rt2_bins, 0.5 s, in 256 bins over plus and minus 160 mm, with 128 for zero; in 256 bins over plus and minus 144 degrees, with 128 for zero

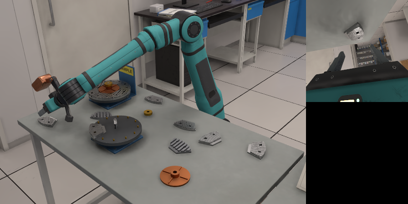R 698 -478 74, -4 -80 -59, 100 -4 -1, 78. Camera 1467 632 753, -72 -52 -46, -57 82 -4

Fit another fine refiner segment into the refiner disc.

0 128 122 118 128 128 128 74
